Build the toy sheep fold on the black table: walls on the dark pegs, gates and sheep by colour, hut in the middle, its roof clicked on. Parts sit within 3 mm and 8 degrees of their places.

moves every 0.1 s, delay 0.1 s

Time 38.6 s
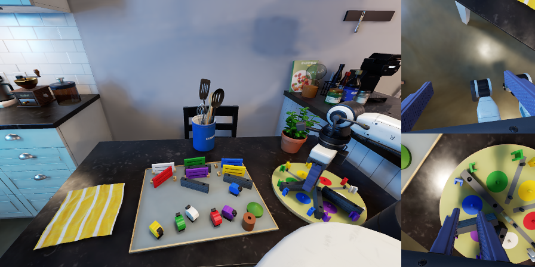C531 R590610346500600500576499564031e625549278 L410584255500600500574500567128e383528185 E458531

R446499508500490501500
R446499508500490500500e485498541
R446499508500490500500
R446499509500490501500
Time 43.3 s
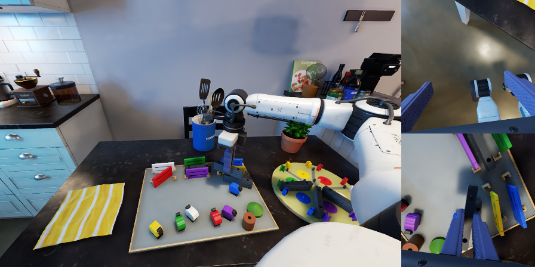C531 R529608365499600500551500586014e592540328 L410584255500600500574500567128e383528185 E458531

R554499507500512499500
R554498507500512500500
R554498507500512500500
R554498508500511499500
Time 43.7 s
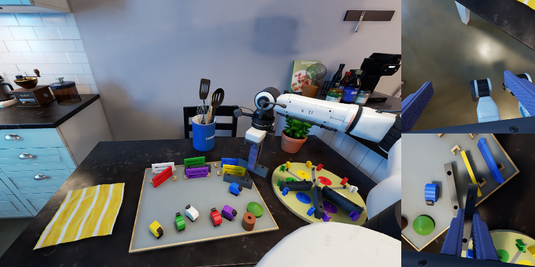C531 R553608368499600500566500575014e605542317 L410584255500600500574500567128e383528185 E458531

R554498508500511499500
R554499508500511500500
R554499507500510500500e511505482
R553500507500509499500e508506487
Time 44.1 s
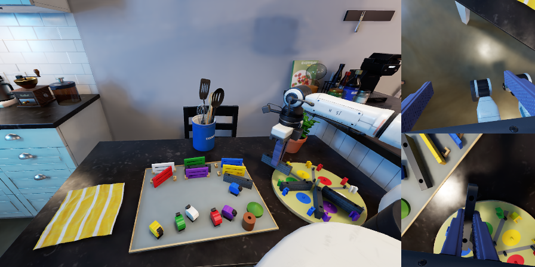C531 R577607372499600500577501563014e613544307 L410584255500600500574500567128e383528185 E458531

R551503507500508499500
R544511506500506499500
R533519505500504499500
R518523503500502499500
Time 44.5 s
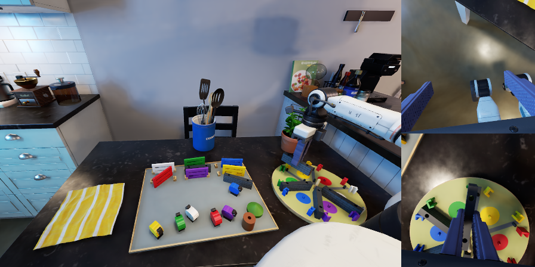C531 R597610375499600500584501555014e616545302 L410584255500600500574500567128e383528185 E458531

R506523501
R500514500
hold
hold
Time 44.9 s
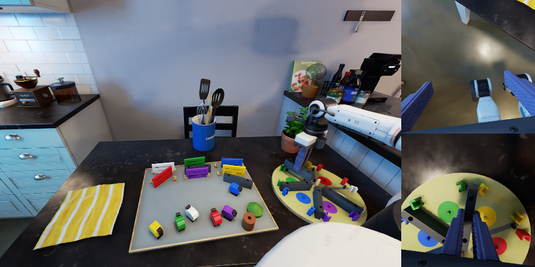C531 R600618375500600500584500554014e616545302 L410584255500600500574500567128e383528185 E458531

R500500500
hold
R500502500
R500504500
R500506500
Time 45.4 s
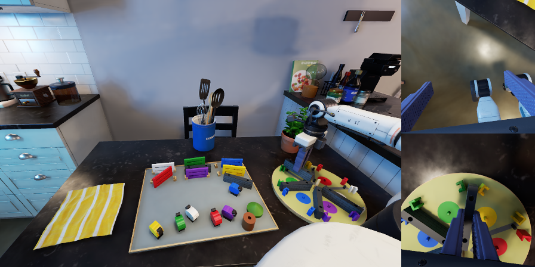C531 R600619375500600500584500554014e616545302 L410584255500600500574500567128e383528185 E458531

R500508500
R500511500
R500514500
R500510500500501500500
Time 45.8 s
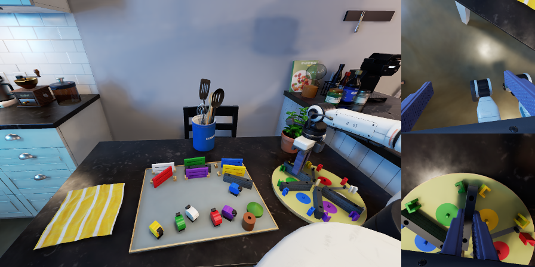C531 R600623375500600500584500554014e616545302 L410584255500600500574500567128e383528185 E458531

R500506500
hold
hold
R500503500500500500510e501503497
R500501500e501504497
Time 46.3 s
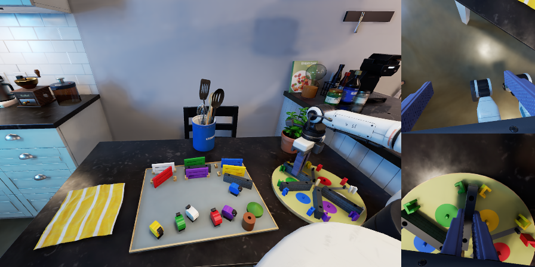C531 R600623375500600500584500554014e616545303 L410584255500600500574500567128e383528185 E458531

R500500500
hold
hold
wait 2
R500488500
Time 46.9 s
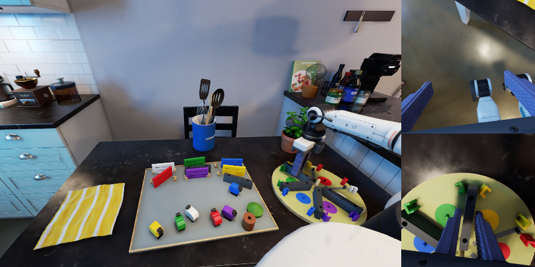C531 R600623375500600500584500554024e616546302 L410584255500600500574500567128e383528185 E458531

R497476500500500500507
R487474498500497500500
R475478496500494500500
R463485494500490500500
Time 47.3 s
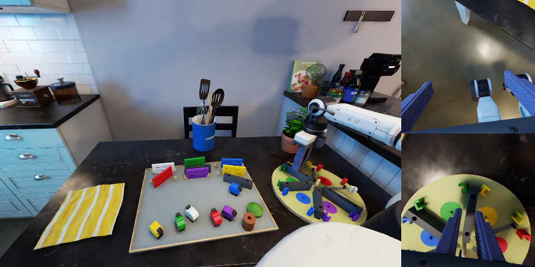C531 R599617375500600500584500554024e616546302 L410584255500600500574500567128e383528185 E458531

R455491493500487500500
R450495493500486500500
R449497493499485500500
R449498493499485501500
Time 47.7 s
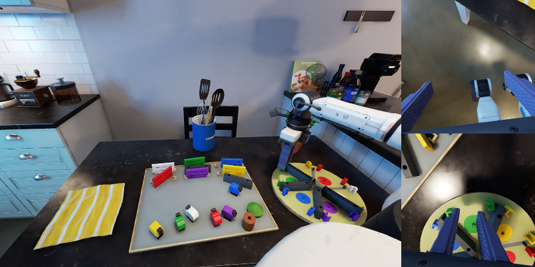C531 R579611372500600501572499569031e614544305 L410584255500600500574500567128e383528185 E458531

R449498492500485501500
R449498492500485500500
R449500493500485500500
R453504493500487501500
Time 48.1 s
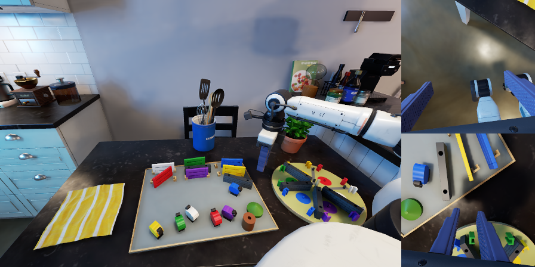C531 R557610368501600500554499584031e608543314 L410584255500600500574500567128e383528185 E458531

R459509494500489501500
R471514495499492501500
R483516498500496501500
R493510500500498500500
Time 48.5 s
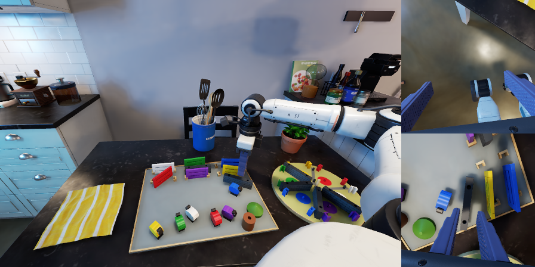C531 R539613366500600500539500592031e600542322 L410584255500600500574500567128e383528185 E458531

hold
R500500500
hold
R500502500
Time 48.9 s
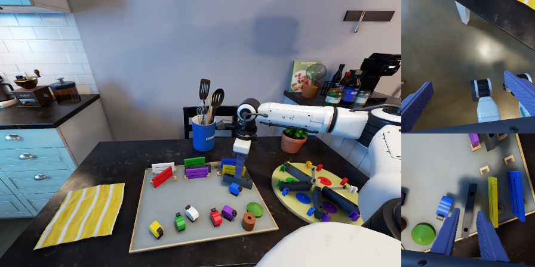C531 R537616365500600500538500593031e599542323 L410584255500600500574500567128e383528185 E458531

R500511500
R501520501500501500500
R501522501
R500518500
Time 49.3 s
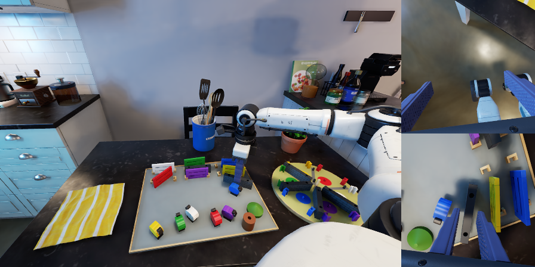C531 R537622366500600500538500592031e598543323 L410584255500600500574500567128e383528185 E458531

R500510500
hold
R500500500
R500500500500500501469
hold
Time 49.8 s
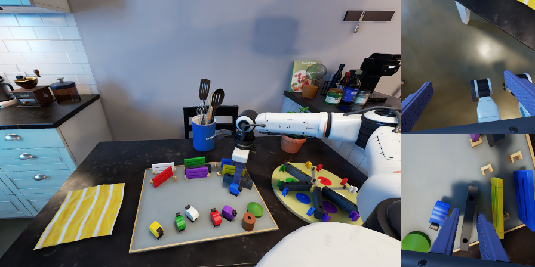C531 R537626366500600500538500592031e598543324 L410584255500600500574500567128e383528185 E458531

R500500500500500500500
hold
hold
hold
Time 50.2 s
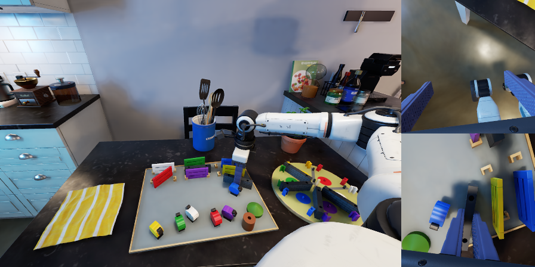C531 R537626366500600500538500592014e598543324 L410584255500600500574500567128e383528185 E458531

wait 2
R501486500
R503473500
R513470498500499500500
R526474497500498500500
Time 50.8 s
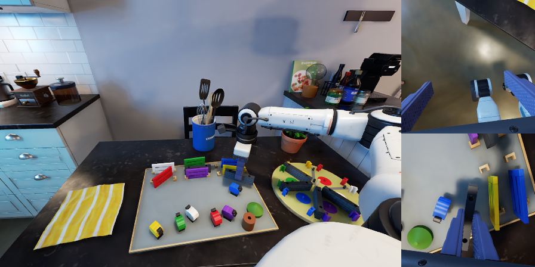C531 R538618366499600500538500592014e599543323 L410584255500600500574500567128e383528185 E458531

R540480497500496500500
R549487496500495499500
R554491496499494499500
R555493496499492500500
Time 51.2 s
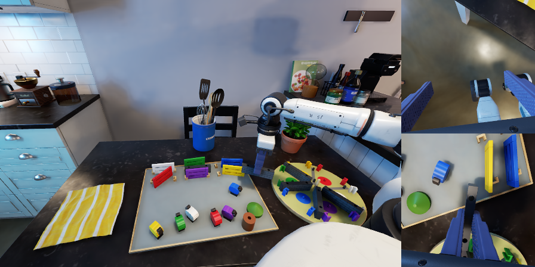C531 R557610364500600501532500595014e609542313 L410584255500600500574500567128e383528185 E458531

R555494496500491500500e519504467
R555494495500491499500e516505470
R555494496500491499500
R555495496500491499500
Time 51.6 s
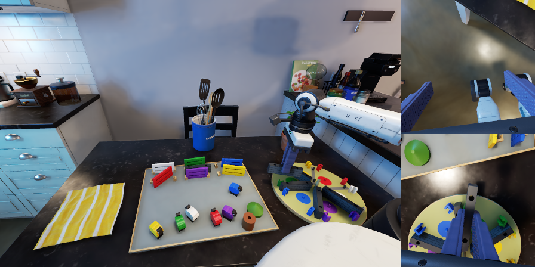C531 R581607362499600500519500598014e618543298 L410584255500600500574500567128e383528185 E458531

R555494496500491499500
R555493496500491500500e507502480
R555494496500491500500e505502485
R554495496500492499500e504499487
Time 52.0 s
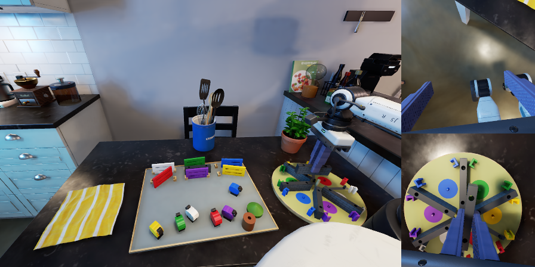C531 R606605361499600500506500600014e622543288 L410584255500600500574500567128e383528185 E458531

R552499496500494499500e502500493
R547505496500495499500
R534518498
R520529499500498499500
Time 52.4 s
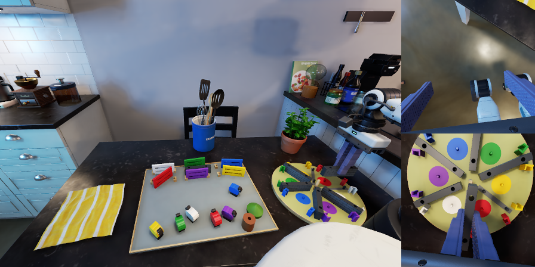C531 R627606359499600500497500600014e623544284 L410585255500600500574500567128e383528185 E458531

R508531500
R502527500
R500516500e500505500
Re500505499
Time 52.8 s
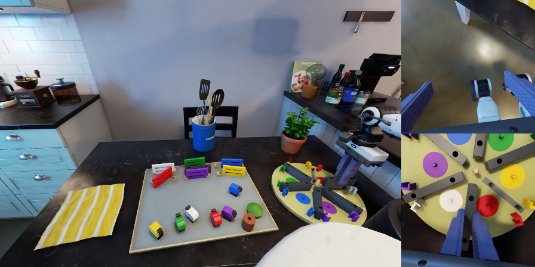C531 R631619359500600500496500600014e623545284 L410585254500600500574500567128e383528185 E458531

hold
hold
R500502500
R500503500
